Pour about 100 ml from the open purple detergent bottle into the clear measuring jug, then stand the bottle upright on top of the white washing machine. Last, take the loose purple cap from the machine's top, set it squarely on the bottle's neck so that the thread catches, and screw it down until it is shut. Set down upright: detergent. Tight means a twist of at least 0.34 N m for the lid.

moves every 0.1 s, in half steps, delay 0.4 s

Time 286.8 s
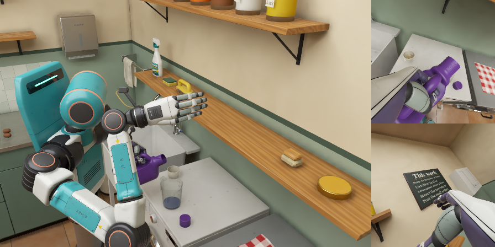C526 R502586473572508569565457437093t515490622i521603619m504605623r487605619l472601598e461665415 L444727605532561428443452433000t516448615i524451618m506464607r488468598l479459600e353697570

L529464523503490472500l506508493e500496510
L534468526503490472500m505510486e504502513
L536470526503490472500e510508514
L537472522503490472500m505511486e512512510
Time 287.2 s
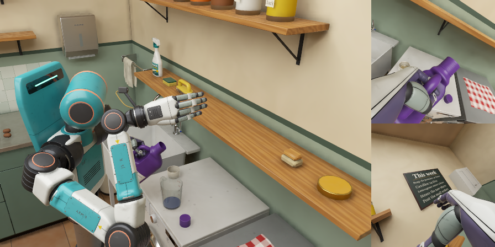C526 R502586473572508569565457437093t515490622i521603619m504605623r487605619l472601598e461665415 L446716607550551430437466430000t516448615i524451618m507464607r488468597l479459600e346689567

L537474518503488472500i496509495e513514504
L541474511505484472500i496510495r498506491l505506495e514518498
L542476503506482475500i498509495r498506491l506506494e514520490
L544480493506480477500i499512494l507505494e513520484
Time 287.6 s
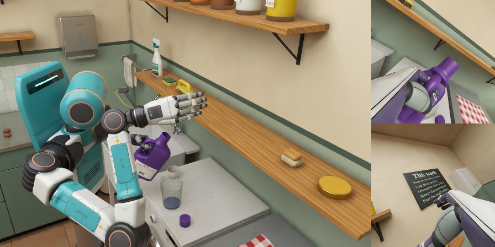C526 R502586473572508569565457437093t515490622i521603619m504605623r487605619l472601598e461665415 L455711613566536434436482426000t516448615i524451618m507464607r488469597l479461599e348691569

L547484486508476479500i500511495m505511486r498505492l507505493e512518478
L546488477509472481500t500490494l507506493e506512477
L544488469509472483500e501506482
L543494463510470488500e505508483
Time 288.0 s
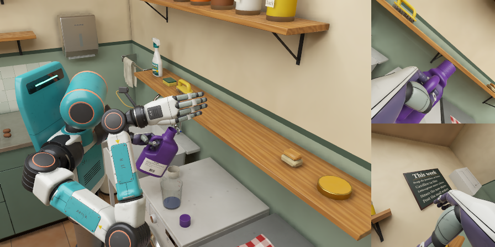C526 R502586473572508569565457437093t515490622i521603619m504605623r487605619l472601598e461665415 L465707616580521443443496418000t515448615i523449619m507464607r487471594l480464597e352697568

L543498459510470491500i496509496r498505492e509510485
L544494457510470489500e505502519
L542490456512470488500e508498548
L540494458512470490500e525516535
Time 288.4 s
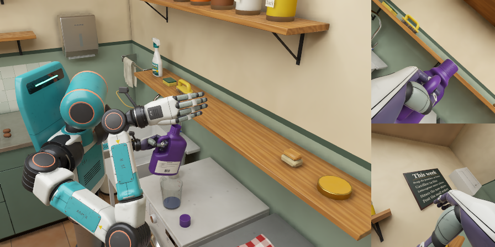C526 R502587473572508569565457437093t515490622i521603619m504605623r487605619l472601598e461665415 L476705612592510462461506408000t516449614i524451618m507465607r487471593l481464597e355701563

L541494460512468490500e545538508
L545494459512468490500e561548496
L548494457512470490500e570550494
L546496457512470488500e578550493
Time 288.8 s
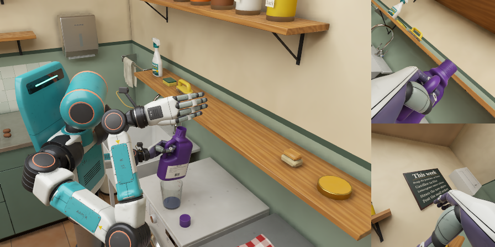C526 R502587473572508569565457437093t515490622i521603619m504605623r487605619l472601598e461665415 L486706604599504485484513402000t515449615i523450619m507465607r487472593l481465596e357702565

L545496459512470488500e586548494
L550496458512470490500e596544496
L554500456512470492500e605540493
L561504453509468493500e615534489
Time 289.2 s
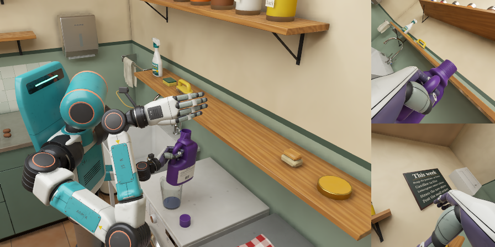C526 R502587473572508569565457437093t515490622i521603619m504605623r487605619l472601598e461665415 L497707595600497509509518402000t515449615i523450619m507465607r487472593l481465596e370712564

L564506454509468495500e626528487
L568508455511470496500e626518487
L568510459511472498500e624506486
L563508460508476499500e617496489
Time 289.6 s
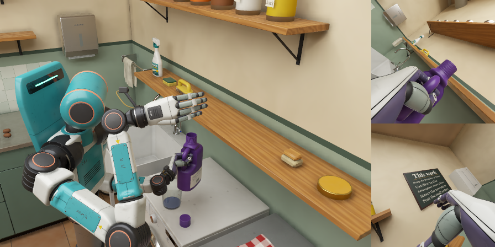C526 R502587473572508569565457437093t515490622i521603619m504605623r487605619l472601598e461665415 L508709587594488532534521408000t515449615i523450619m507465607r487472593l481465596e391722562

L559506465506478501500e605490481
L545502471506482501500
L532498477506488501500
L516494487506494503500
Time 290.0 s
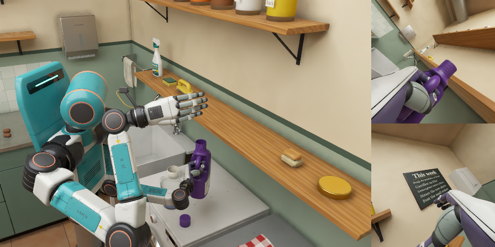C526 R502586473572508569565457437093t515490622i521603619m504605623r487605619l472601598e461665415 L523713578584485553555523420000t515449615i523450619m507465607r487472593l481465596e418726558

L505492497
hold
hold
hold
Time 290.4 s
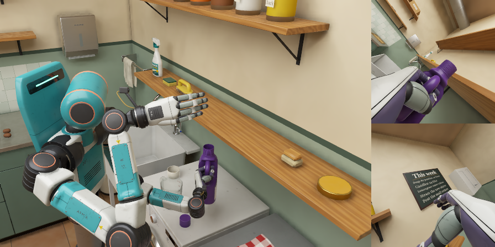C526 R502587473572508569565457437093t515490622i521603619m504605623r487605619l472601598e461665415 L532715573576484563565523427000t515449615i523450619m507465607r487472592l481465596e437724551

hold
L496490499506500501500
hold
hold
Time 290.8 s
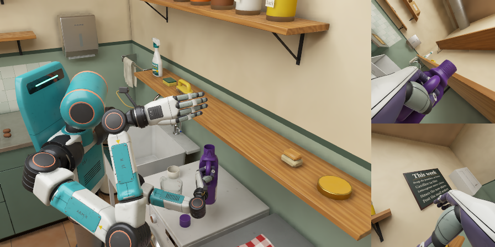C526 R502587473572508569565457437093t515490622i521603619m504605623r487605619l472601598e461665415 L533716573576484563565523427000t515449615i523450619m507465607r487472592l481465596e438724550

L498492498
hold
hold
L498490500
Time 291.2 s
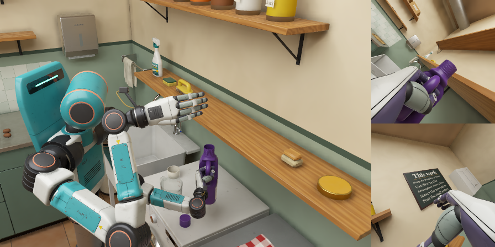C526 R502587473572508569565457437093t515490622i521603619m504605623r487605619l472601598e461665415 L533715573576484563565523427000t515449615i523450619m507465607r487472592l481465596e438724550

hold
hold
hold
hold
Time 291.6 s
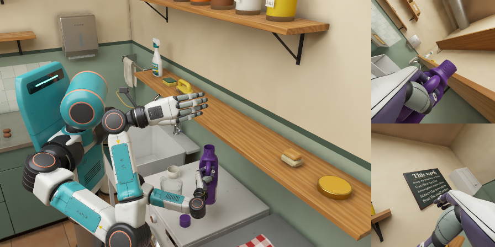C526 R502587473572508569565457437093t515490622i521603619m504605623r487605619l472601598e461665415 L533716573576484563565523427000t515449615i523450619m507465607r487472592l481465596e438724550

hold
hold
hold
hold
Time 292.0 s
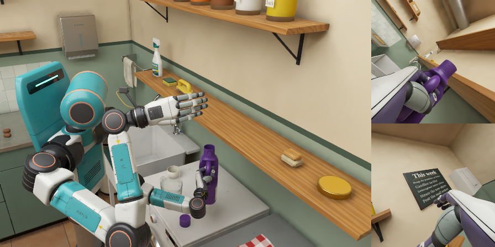C526 R502587473572508569565457437093t515490622i521603619m504605623r487605619l472601598e461665415 L533716573576484563565523427000t515449615i523450619m507465607r487472592l481465596e438724550

hold
hold
hold
hold
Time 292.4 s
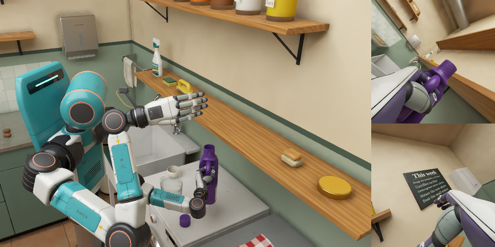C526 R502587473572508569565457437093t515490622i521603619m504605623r487605619l472601598e461665415 L533716573576484563565523427000t515449615i523450619m507465607r487472592l481465596e438724550

hold
hold
hold
hold
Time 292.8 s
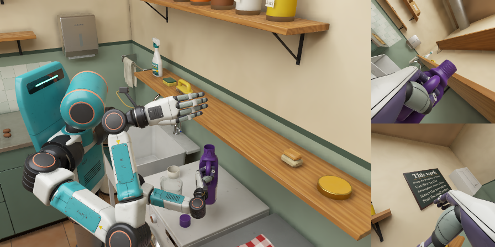C526 R502587473572508569565457437093t515490622i521603619m504605623r487605619l472601598e461665415 L533716573576484563565523427000t515449615i523450619m507465607r487472592l481465596e438724550

hold
hold
hold
hold
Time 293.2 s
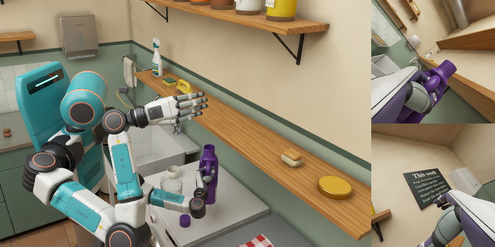C526 R502587473572508569565457437093t515490622i521603619m504605623r487605619l472601598e461665415 L533716573576484563565523427000t515449615i523450619m507465607r487472592l481465596e438724550

hold
hold
hold
hold
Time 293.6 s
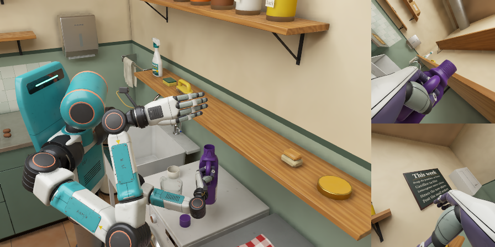C526 R502587473572508569565457437093t515490622i521603619m504605623r487605619l472601598e461665415 L533716573576484563565523427000t515449615i523450619m507465607r487472592l481465596e438724550

L500510502
L501532504506502503500
L503554505504502503500
L507564507504504501500
